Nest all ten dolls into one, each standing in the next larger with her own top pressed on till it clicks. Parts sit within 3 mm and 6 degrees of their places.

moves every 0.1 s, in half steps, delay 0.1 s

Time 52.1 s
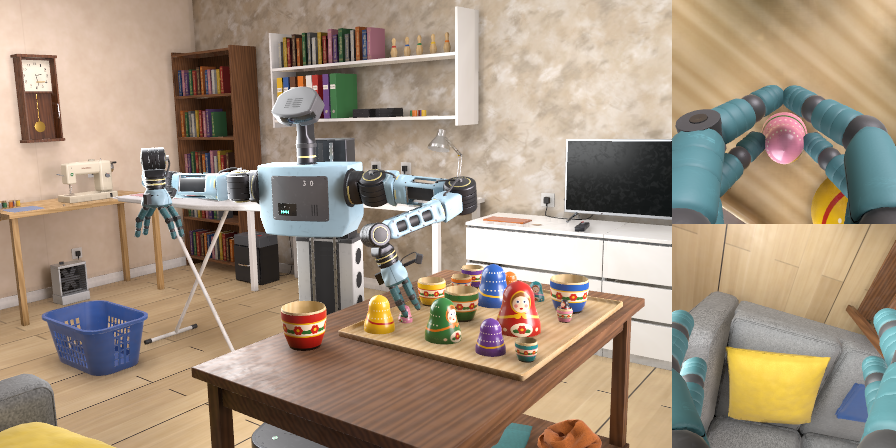C510 R363588742500600500592500462112t519434631i519566631m481566631r481434631e348560812 L544636689541591497494500400000t519506631i519493631m481480632r481521631e586566727

hold
Lm500507498
hold
Lt500497499
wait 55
L502492502
L502484502
L502468502
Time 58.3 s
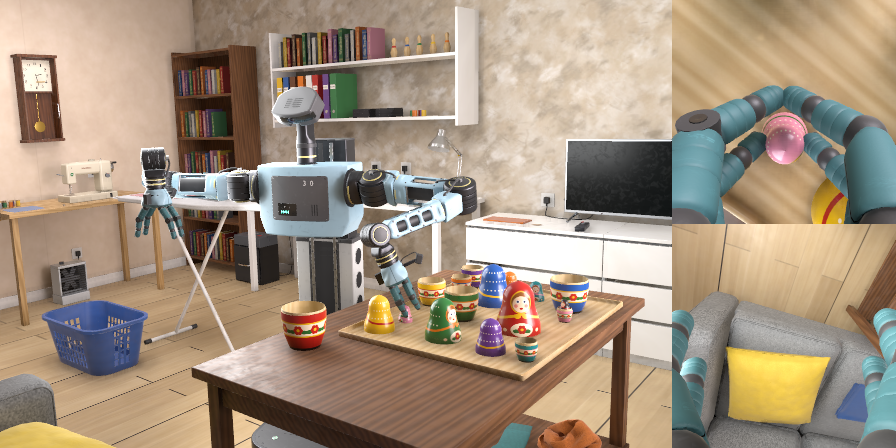C510 R363588742500600500592500462112t519434631i519566631m481566631r481434631e348560812 L544636689541591497494500400000t519506631i519493631m481481631r481521631e586566727

L504452502
L516428500
L532408499500502500500
L558400496500504500500
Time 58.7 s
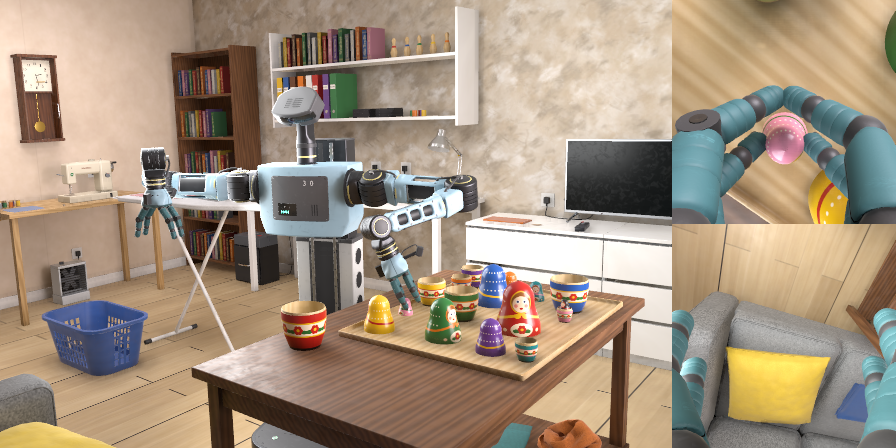C510 R363588742500600500592500462112t519434631i519566631m481566631r481434631e348560812 L545629689541591497494500400000t519506631i519493631m481481631r481521631e587564729

L582404495e530470571
L606420493500506498500e527470584
L622438491500506498500e526474592
L634458490500506498500
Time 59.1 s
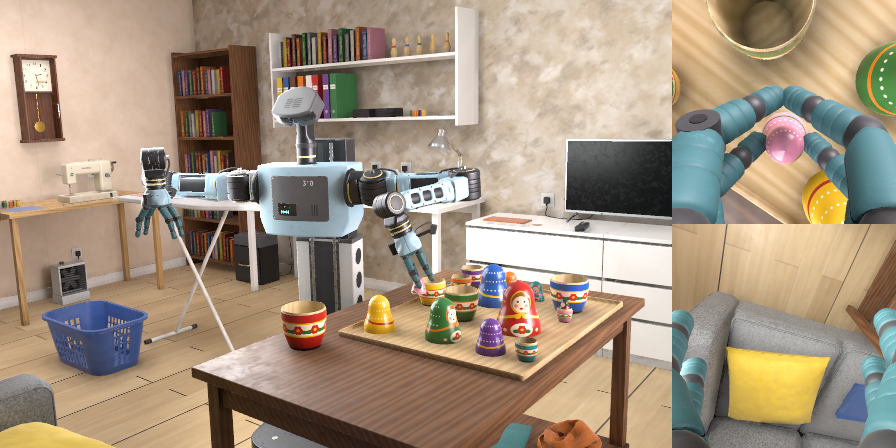C510 R363588742500600500592500462112t519434631i519566631m481566631r481434631e348560812 L556614688540591496491499400000t519506631i519493631m481481631r481521631e591559740

L640474489500506500500
L642486489500508498500
L644496489500508498500
L642502489500508498500e501486552
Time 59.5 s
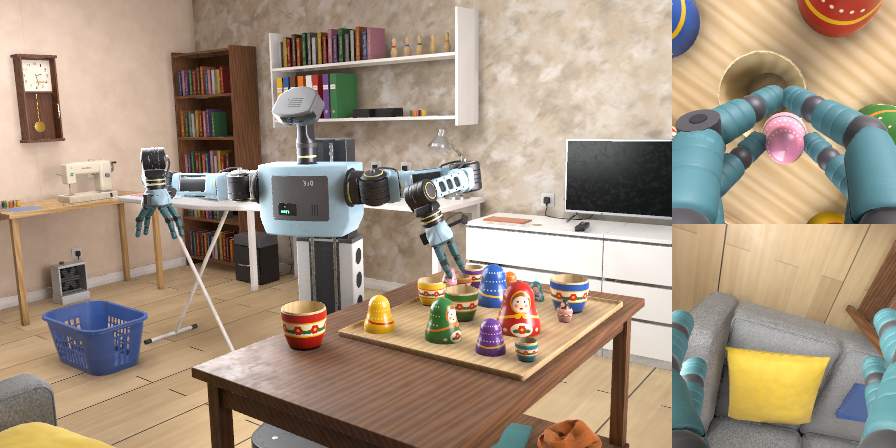C510 R363588742500600500592500462112t519434631i519566631m481566631r481434631e348560812 L577609686540592495488500401000t519506631i519493631m481481631r481521631e594554754

L644508489500508498500e500492540
L644510489498508498500e499496532
L644512489498508498500e500500520
L642510489498508498500e501504508
